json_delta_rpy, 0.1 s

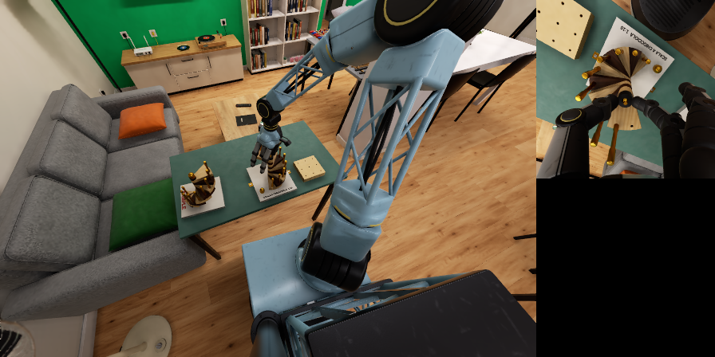R 580 24 968, 1 0 -100, -58 81 -1, 20, tips 0 -24 175, 30 95 176, 0 20 177, -30 95 176. Base. Camera 9 185 1639, 54 -14 -83, -25 -97 0

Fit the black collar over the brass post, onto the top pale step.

{"arm": {"position": {"x": -0.1, "y": -0.2, "z": -0.3}, "grip": 0.04}}
